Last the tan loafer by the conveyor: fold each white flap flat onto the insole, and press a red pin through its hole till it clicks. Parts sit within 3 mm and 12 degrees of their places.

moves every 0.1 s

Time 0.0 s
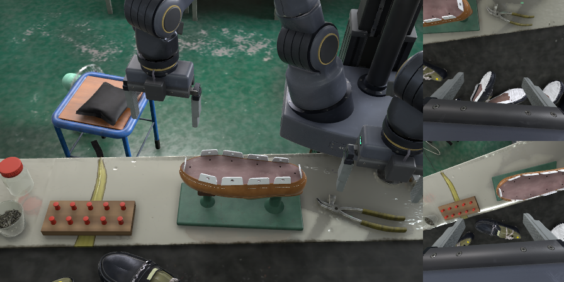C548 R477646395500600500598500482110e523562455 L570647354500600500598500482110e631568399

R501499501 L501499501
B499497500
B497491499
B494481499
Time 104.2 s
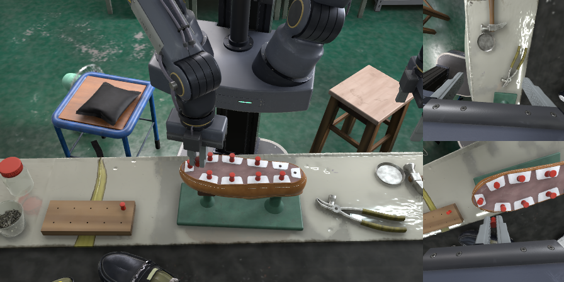C548 R496674392500600500598500478010e455578447 L608664415500600500497500400110e591561478

R555499511
R556499512
R556499512
R555500511
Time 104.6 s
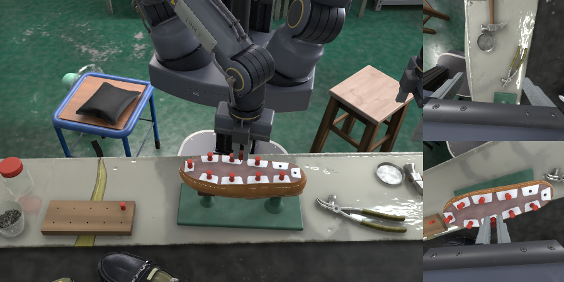C548 R519674396499600500598501478010e468579445 L608664415500600500497500400110e591561478

R553501511
R545505509
R534510507
R519514504
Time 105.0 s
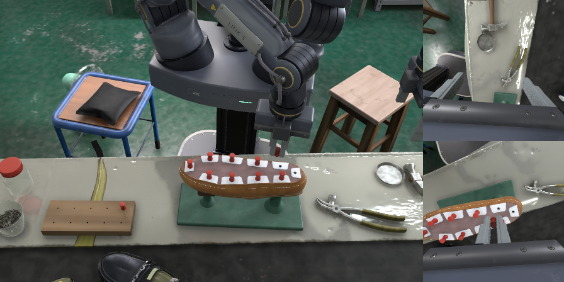C548 R537676400499600500598501478010e482583443 L608664415500600500497500400110e591561478

R508514503
R501509502
hold
R499499500
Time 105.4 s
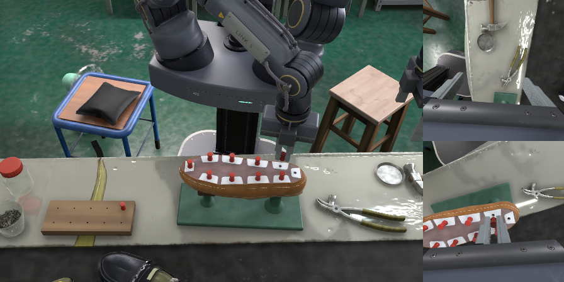C548 R540681401500600500598500478010e484585442 L608664415500600500497500400110e591561478

hold
hold
R499503501
R498507501
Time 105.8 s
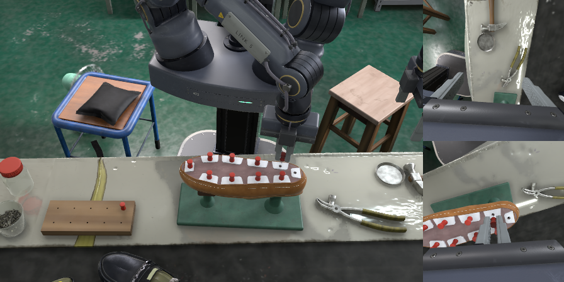C548 R540681401500600500598500478010e484585442 L608664415500600500497500400110e591561478

R498509500
R499510500e499506494
R499513501
R499516501
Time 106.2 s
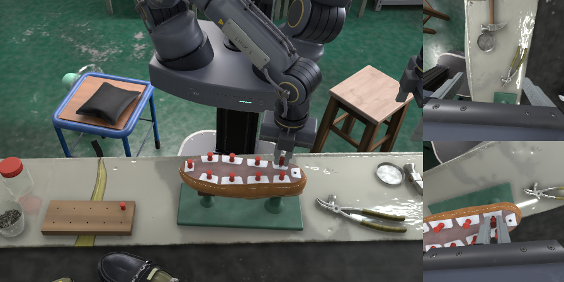C548 R539684400500600500598500478010e484587440 L608664415500600500497500400110e591561478

R499520501
R499519500
R499520500
hold
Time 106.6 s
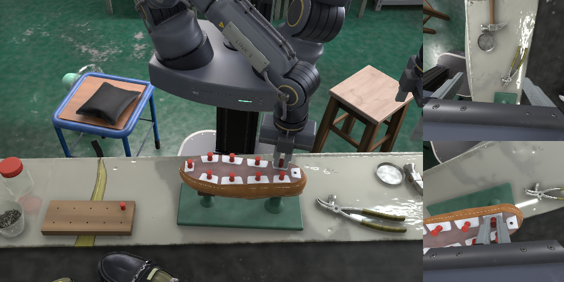C548 R539687401500600500598500478010e485588439 L608664416500600500497500400110e591561477

hold
R499511500
R499507500
R499502500
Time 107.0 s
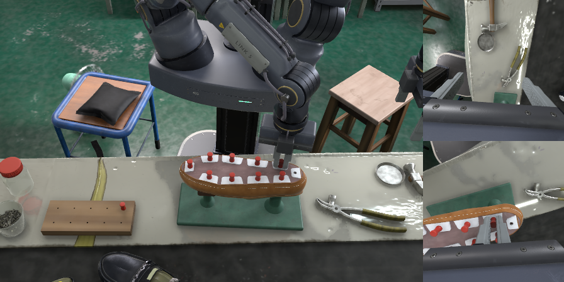C548 R539687401500600500598500478010e484588439 L608664415500600500497500400110e591561478

R499499500
R500498500
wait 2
R500497500499500500515
hold
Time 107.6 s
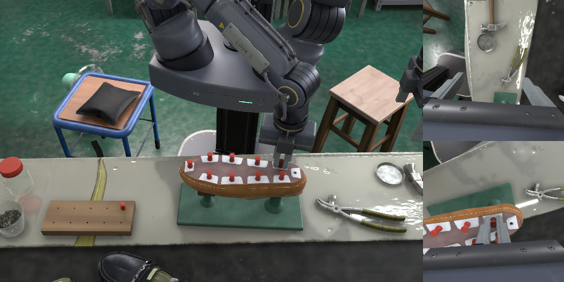C548 R539687401500600500598500478010e484588440 L608664415500600500497500400110e591561478

hold
hold
R499499502500500500500
hold
R499496501
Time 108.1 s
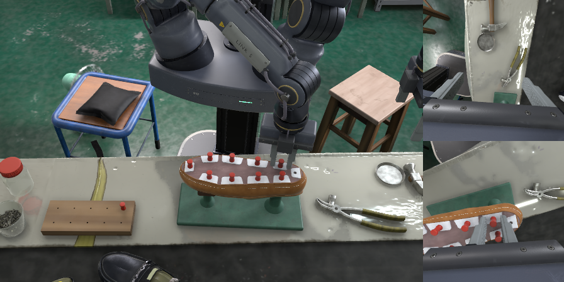C548 R539686401500600500598500478025e484587440 L608664415500600500497500400110e591561478

R499488501
R496481501
R490476501
R476479499
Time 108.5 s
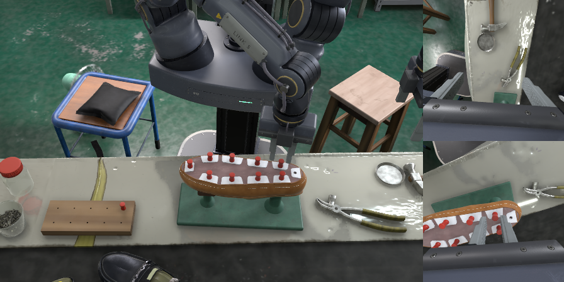C548 R538680400500600500598500478025e482584442 L608664415500600500497500400110e591561478

R460488498
R446496497
R440499497
R439499497
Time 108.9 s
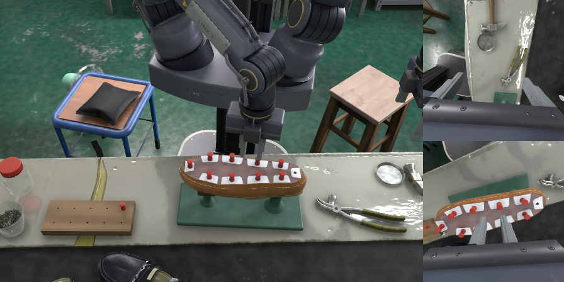C548 R518677399500600500598500478025e468579445 L608664415500600500497500400110e591561478

R439499497e460494509
R440500497
R438500496
R439500496
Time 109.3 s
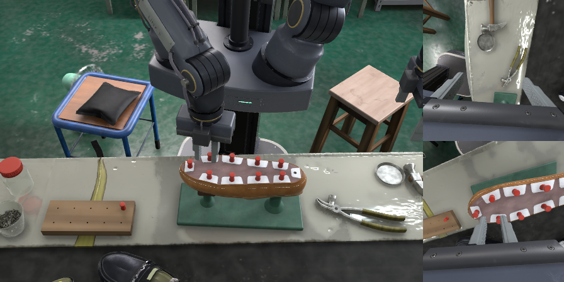C548 R494677396500600500598500478025e453577449 L608664415500600500497500400110e591561478

R438501497
R440504497
R440508497
R445517497
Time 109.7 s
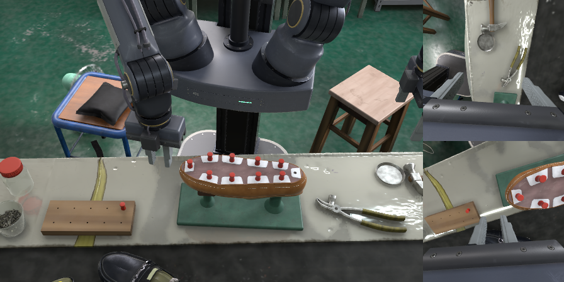C548 R469678394500600500598500478025e441577453 L608664415500600500497500400110e591561478

R450528497
R458539498
R464545498
R473549499e485527481
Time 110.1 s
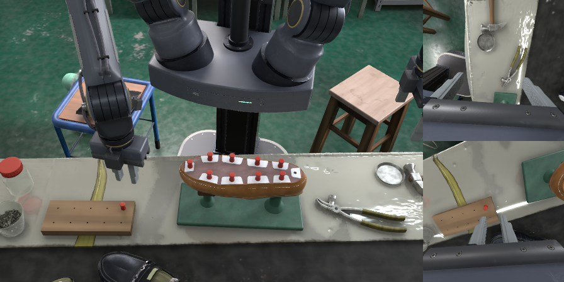C548 R451693392500600500598500478025e433583449 L608664415500600500497500400110e591561478

R482547500
R491540500
R496527500
R499516500
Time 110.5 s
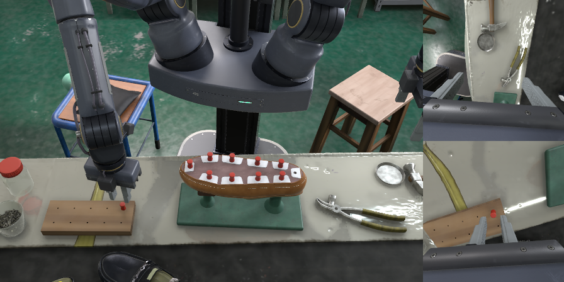C548 R446710392500600500598500478025e430593442 L608664415500600500497500400110e591561478

R500507501
hold
hold
R500499501
R500501501
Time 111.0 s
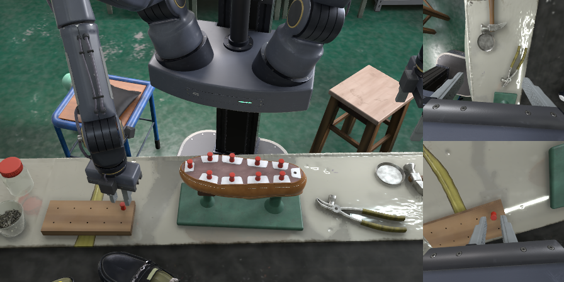C548 R446712392500600500598500478025e431594441 L608664415500600500497500400110e591561478

R500504501
R500508501
R500513500
R500514500
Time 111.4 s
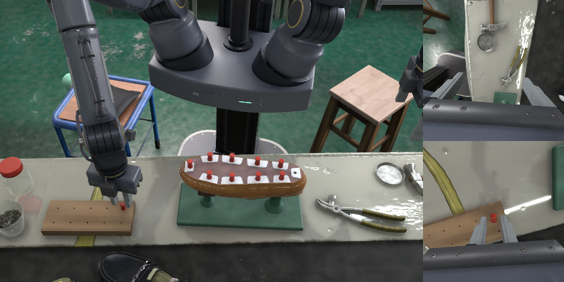C548 R446715392500600500598500478025e431596440 L608664415500600500497500400110e591561478

R499511501
R499506501
hold
hold
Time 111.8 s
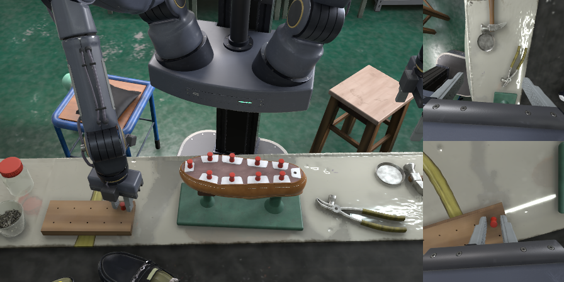C548 R446718392500600500598500478025e431598438 L608664415500600500497500400110e591561478

hold
R500500501500500500475
hold
hold
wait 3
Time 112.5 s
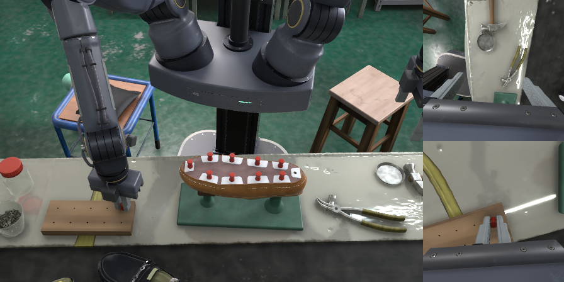C548 R446718392500600500598500478011e431598438 L608664415500600500497500400110e591561478

hold
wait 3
R500492500
R500483500
R501469501
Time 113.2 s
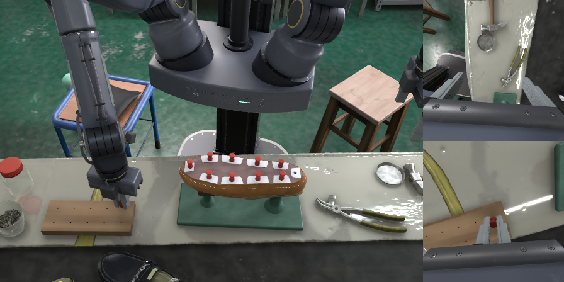C548 R446714392500600500598500478011e431596439 L608664415500600500497500400110e591561478

R503457501
R508450501
R515448501
R523448501
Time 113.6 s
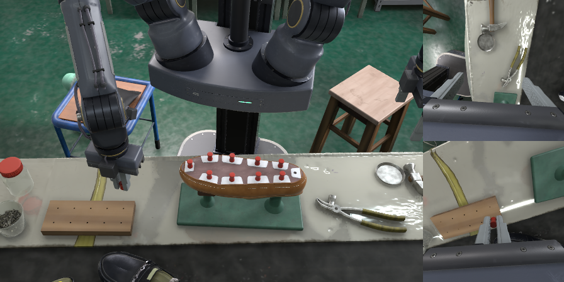C548 R450694392500600500598500478011e432585447 L608664415500600500497500400110e591561478

R531450501e511479517
R538456502
R544463502
R552473501 L500499501
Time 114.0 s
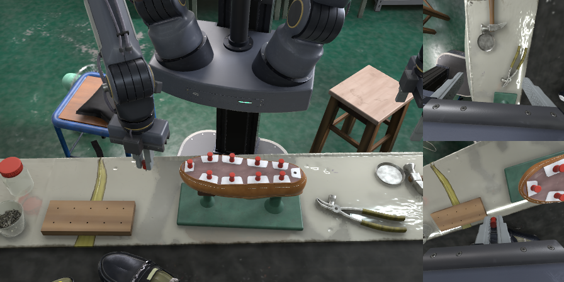C548 R467677393500600500598500478011e438577453 L608664415500600500497500400110e591561478

R555484501
R558492502
R559495503
R560497502
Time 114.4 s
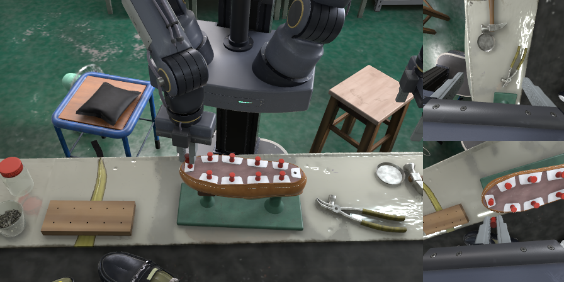C548 R490674393499600500598501478011e450576450 L608664415500600500497500400110e591561478

R560499502
R559500502
R559500502
R559499502e535511487
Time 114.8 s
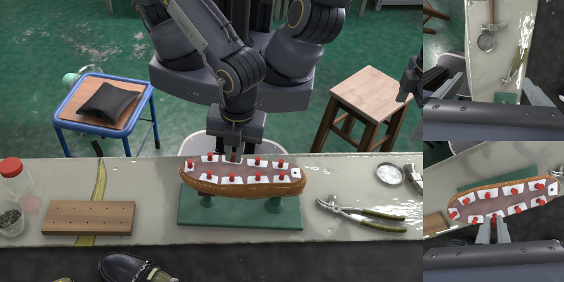C548 R515674394499600500598501478011e465579445 L608664415500600500497500400110e591561478

R559499503e536513488
R558499502
R556501502
R548505502
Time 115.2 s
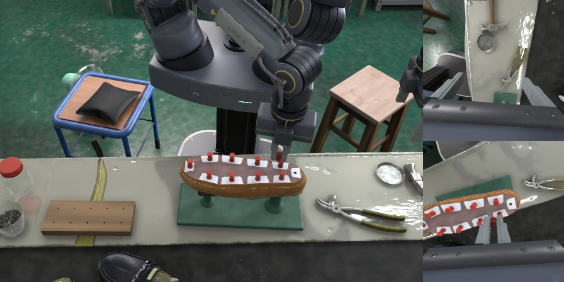C548 R539674395499600500598501478011e481585441 L608664415500600500497500400110e591561478

R538510502
R521514501
R510515501
R502509501
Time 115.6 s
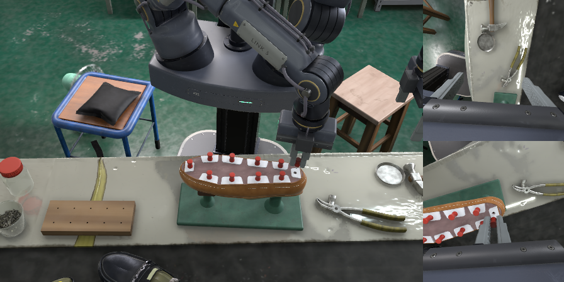C548 R547680396500600500598501478011e489590440 L608664415500600500497500400110e591561478

R500503501
hold
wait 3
R498499501
hold
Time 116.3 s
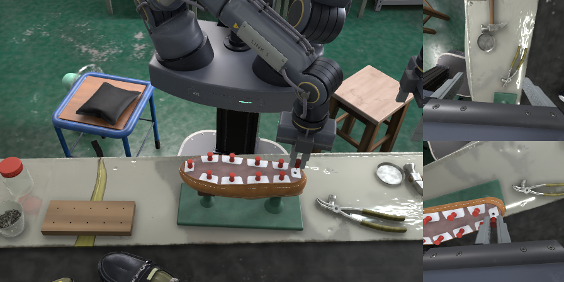C548 R547680396500600500598500478011e490591439 L608664415500600500497500400110e591561478

hold
hold
R499503502
R500507503
R500510503
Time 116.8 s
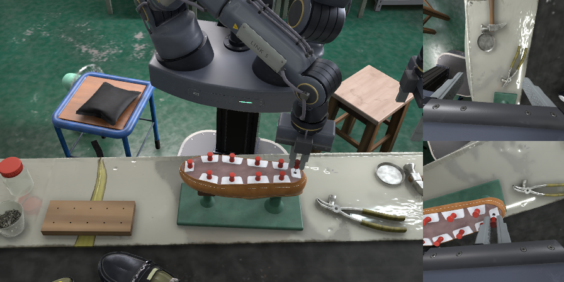C548 R547682396500600500598500478011e490591439 L608664415500600500497500400110e591561478

R500511502
R499514501
R499516501
R499520501
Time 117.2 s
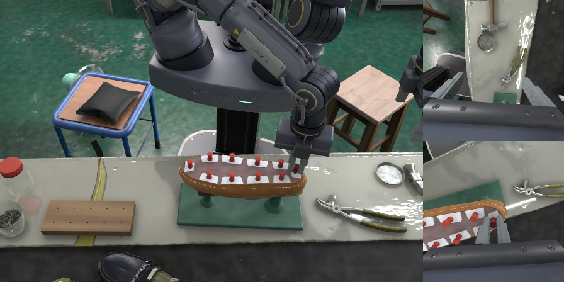C548 R547685396500600500598500478011e490592438 L608664415500600500497500400110e591561478

R499521501
hold
R499519502
hold
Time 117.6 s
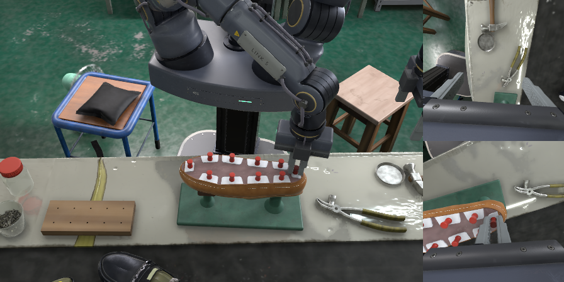C548 R547687396500600499598500478011e491593438 L608664416500600500497500400110e591561478

hold
R499512502
R499508502
R499503502
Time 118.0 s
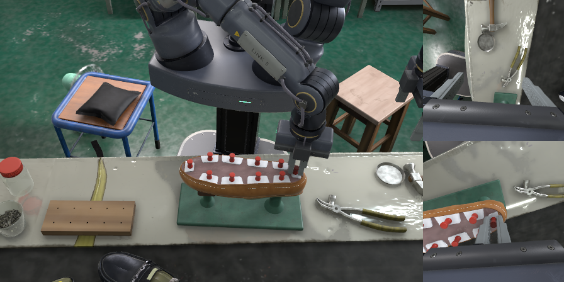C548 R547687396500600500598500478011e491593438 L608664415500600500497500400110e591561478

R499499502
R499498502
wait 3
R499498502500500500519
hold
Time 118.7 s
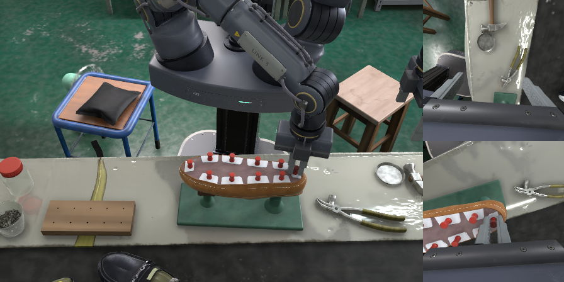C548 R547687396500600500598500478011e491593438 L608664415500600500497500400110e591561478

hold
hold
hold
hold
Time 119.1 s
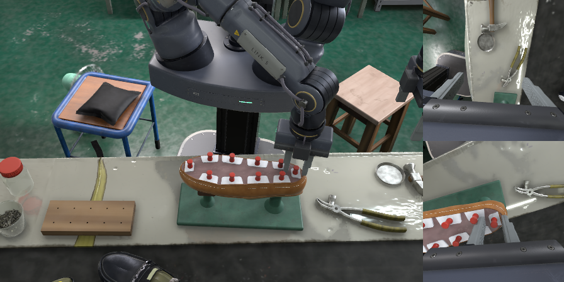C548 R547686396500600500598500478030e491592438 L608664415500600500497500400110e591561478

R500499501
R500493501
R499485501
R497471503
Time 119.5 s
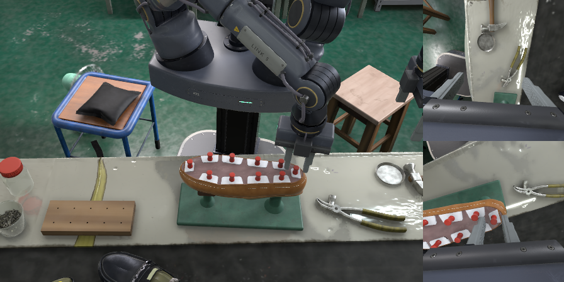C548 R547682396500600500598500478030e490591439 L608664415500600500497500400110e591561478

R494461508e487482510
R487458519
R479461528
R475467534
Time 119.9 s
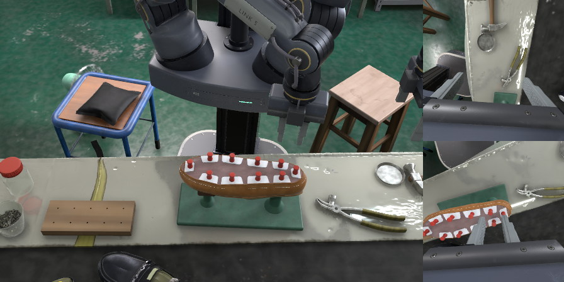C548 R541666404500600499598500478030e482581445 L608664415500600500497500400110e591561478

R477472532
R482480526
R488488516
R494495508
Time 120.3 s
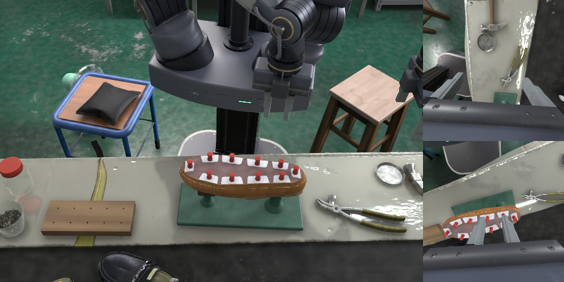C548 R534659413500600500598500478030e474572454 L608664415500600500497500400110e591561478

hold
R499499502
hold
hold
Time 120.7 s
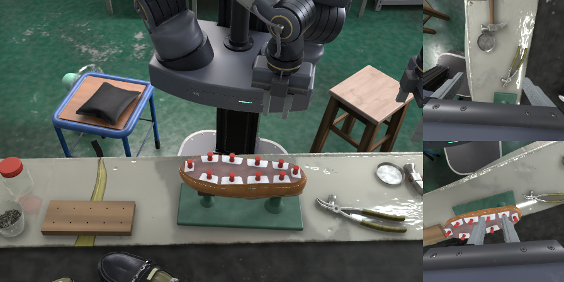C548 R534659413500600500598500478030e474572454 L608664415500600500497500400110e591561478

hold
hold
hold
hold
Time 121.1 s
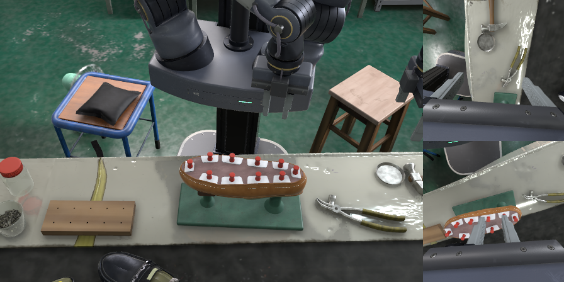C548 R534659413500600500598500478030e474572454 L608664415500600500497500400110e591561478

done
